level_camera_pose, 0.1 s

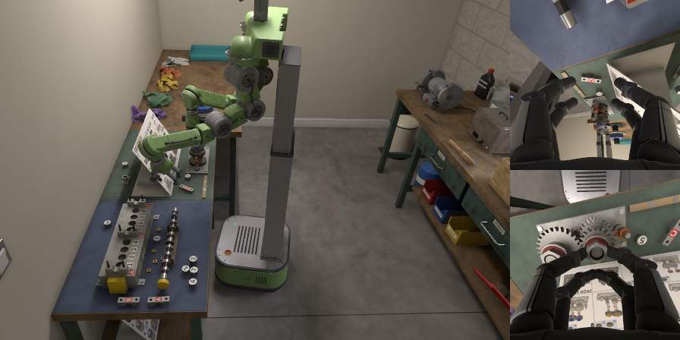R -273 1059 1729, 0 100 -1, -11 -1 -99, 23, tips 18 -16 146, 18 23 147, -18 6 143, -18 -4 142. L -337 1051 1379, 13 91 40, -95 0 32, 55, tips 19 36 146, 18 -36 146, -18 -35 146, -18 35 147. Base. Camera 2023, 3 58 81, 100 -5 0
R432765682500600499489499401023t500500500i500500500m500500500r500500500 L416763595513591540405500532055t500500500i500500500m500500500r500500500 B500500500

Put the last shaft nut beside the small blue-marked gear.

R433765684500600499443499418008t500533482i500451470m500467476r500532476 Lr500499500
